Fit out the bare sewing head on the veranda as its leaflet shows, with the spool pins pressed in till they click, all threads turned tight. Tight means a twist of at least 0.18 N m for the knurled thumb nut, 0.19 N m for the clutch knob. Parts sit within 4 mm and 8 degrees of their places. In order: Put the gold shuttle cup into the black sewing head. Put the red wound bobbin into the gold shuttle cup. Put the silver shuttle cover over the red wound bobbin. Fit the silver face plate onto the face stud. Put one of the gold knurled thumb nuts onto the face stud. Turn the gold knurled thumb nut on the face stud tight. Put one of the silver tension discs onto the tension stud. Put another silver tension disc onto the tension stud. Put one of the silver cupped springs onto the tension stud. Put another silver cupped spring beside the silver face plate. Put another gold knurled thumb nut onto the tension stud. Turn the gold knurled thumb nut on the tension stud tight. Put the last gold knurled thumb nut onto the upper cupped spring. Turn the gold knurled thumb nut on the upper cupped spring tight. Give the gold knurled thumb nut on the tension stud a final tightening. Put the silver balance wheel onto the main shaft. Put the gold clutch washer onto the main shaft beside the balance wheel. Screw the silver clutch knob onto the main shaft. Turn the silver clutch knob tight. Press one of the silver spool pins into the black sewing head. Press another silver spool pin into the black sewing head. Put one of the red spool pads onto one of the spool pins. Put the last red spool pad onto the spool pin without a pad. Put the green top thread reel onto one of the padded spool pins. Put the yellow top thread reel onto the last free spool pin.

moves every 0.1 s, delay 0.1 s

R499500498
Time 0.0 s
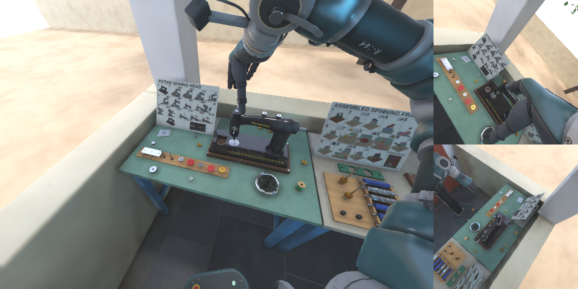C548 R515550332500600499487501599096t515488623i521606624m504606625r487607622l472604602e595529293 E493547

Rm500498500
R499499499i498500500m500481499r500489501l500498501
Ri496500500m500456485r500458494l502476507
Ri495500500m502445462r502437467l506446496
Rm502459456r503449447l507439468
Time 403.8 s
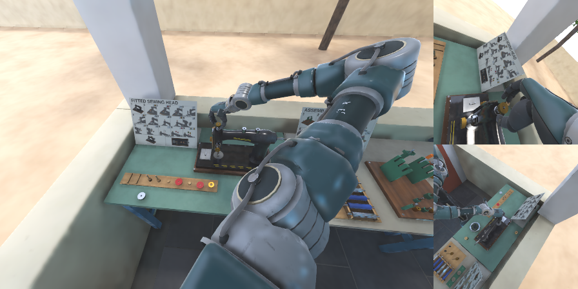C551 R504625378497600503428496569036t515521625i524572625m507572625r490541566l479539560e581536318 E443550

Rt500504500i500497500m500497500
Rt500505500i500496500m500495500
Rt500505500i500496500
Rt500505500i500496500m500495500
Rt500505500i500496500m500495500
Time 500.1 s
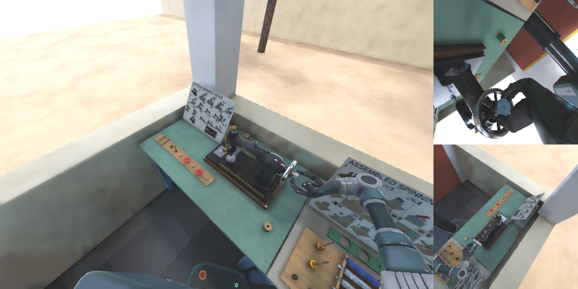C549 R584644323426501568434520428032t514523624i525569625m507570625r490542556l478542551e603611240 E513549

hold
hold
R498500498502500499500t503515496i498493498m500493498r500501500
R499500498505500496500t501504499i499498499m500498499r500501500
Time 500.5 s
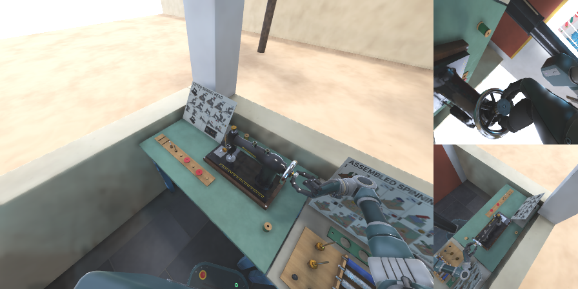C549 R584644323426500567433510427032t514523624i525569625m507570625r490542556l478542551e602611241 E513549

R499500498511500490500t500499500i500501500m500501500r500499500
R499500498519500483500t499499500i500501500m500502500r500499500
R499500499529500473500t499499500i500502500m500502500
R499500499538500465500t499499500i500503500m500503500
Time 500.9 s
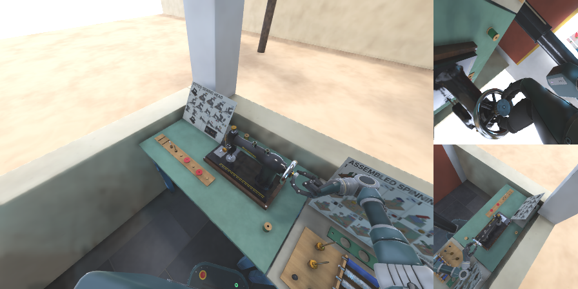C549 R584644323426500567436529429036t515520624i525570625m506571625r490542556l478542551e604610237 E513549

R498499499542500461500t500495500i500507500m500506500r500500502l500499501
R498499499542500461500r500500504l500499503
R498498500542500461500t501497500r500499503l500498506
R499499500543501460500i499501500r500499506
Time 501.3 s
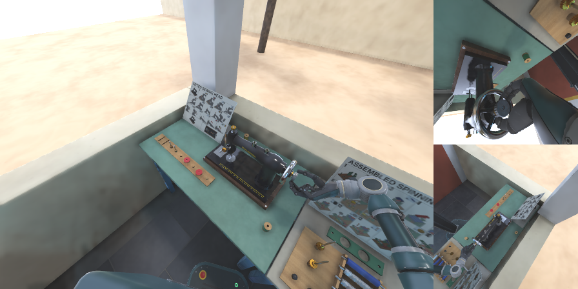C549 R584644323426500567467587464046t514516624i525577625m506577625r490542558l478541552e609609220 E513549

R499499500543501460500t501500500l500500502
R499498499543500461500t500501500r500500504l501500502
R499498500541500462500
R499499500539501464500r500500502l500500502
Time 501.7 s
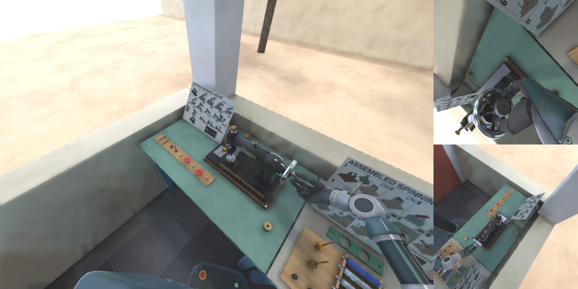C549 R585644323426500567521595523047t515515624i524578625m506578625r490540564l478540556e605611203 E513549

R499499500535501468500l500500502
R499500500531501472500
R499500500528501475500e436542501
R499501499520502482500e439537507
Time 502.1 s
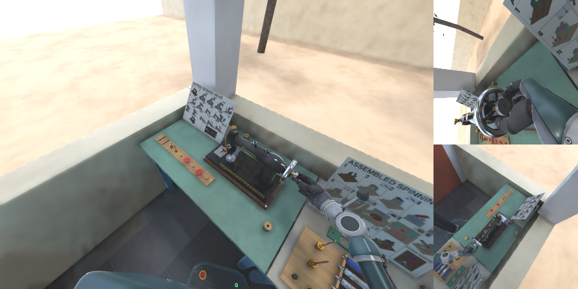C549 R585643324426500567557553563047t515516624i524578625m506578625r490540566l478539559e591621195 E513549

R498501499510501491500
hold
hold
hold
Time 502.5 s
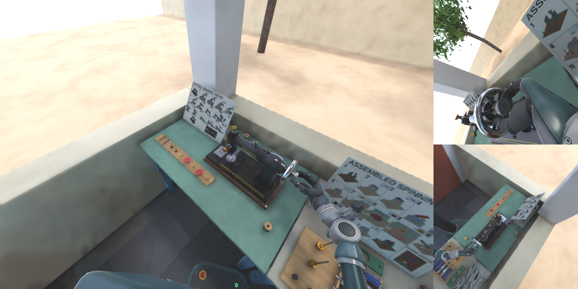C549 R585644324426500568564531570047t515516624i524578625m506578625r490540566l479539559e576631197 E513549

hold
Rt500504500i500497500m500497500
R498499500t500505500i500495500m500495500
R498499500t500505500
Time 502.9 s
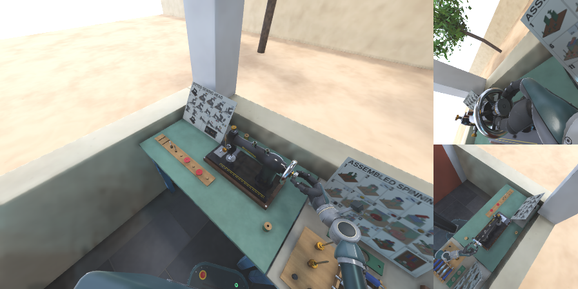C549 R585644324426500568564531570046t515516624i524577625m506577625r490540566l479539559e575631197 E513549

Rt500505500i500496500m500495500
Rt500504500i500496500m500495500
Rt500504500i500496500m500501500
Rt500504499i500499500m500498499
